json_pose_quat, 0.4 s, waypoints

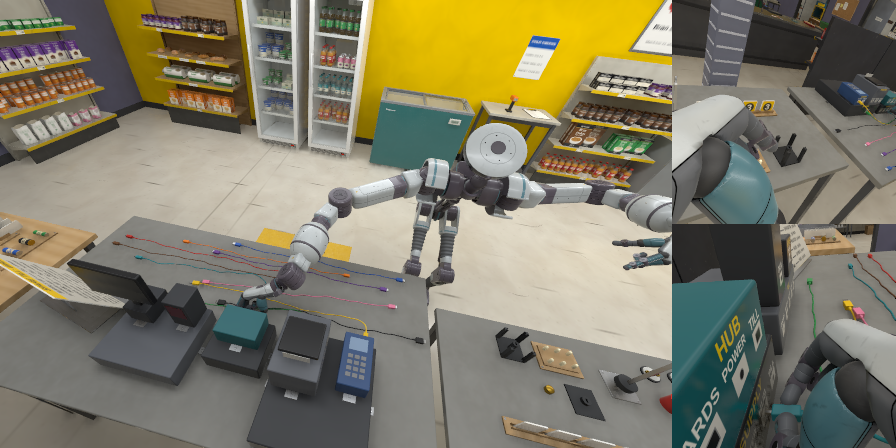R 894 -864 25, 58 -11 -80, -15 -99 3, 0, tips 24 43 134, 27 70 136, 9 55 79. L 437 527 344, -20 -74 -64, -97 25 2, 85, tips 21 14 152, 22 -129 153, 8 -54 93. Base. Camera 1333 -504 1013, -74 -9 -67, -20 98 9
{"right": {"position": [0.894, -0.864, 0.025], "rotation": [0.036, 0.948, -0.067, 0.310], "gripper": 0.000, "thumb": [0.024, 0.043, 0.134], "index": [0.027, 0.070, 0.136], "middle": [0.009, 0.055, 0.079]}, "left": {"position": [0.437, 0.527, 0.344], "rotation": [0.339, 0.557, -0.715, 0.253], "gripper": 0.085, "thumb": [0.021, 0.014, 0.152], "index": [0.022, -0.129, 0.153], "middle": [0.008, -0.054, 0.093]}, "base": [0.000, 0.000, 0.000]}

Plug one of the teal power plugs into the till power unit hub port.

{"right": {"position": [0.901, -0.862, 0.025], "rotation": [0.036, 0.948, -0.068, 0.310], "thumb": [0.028, 0.067, 0.119], "index": [0.032, 0.048, 0.120]}, "left": {"position": [0.438, 0.527, 0.343], "rotation": [0.340, 0.557, -0.715, 0.251], "thumb": [0.021, 0.013, 0.152], "index": [0.022, -0.130, 0.153], "middle": [0.008, -0.055, 0.093]}, "base": [0.000, 0.000, 0.001]}
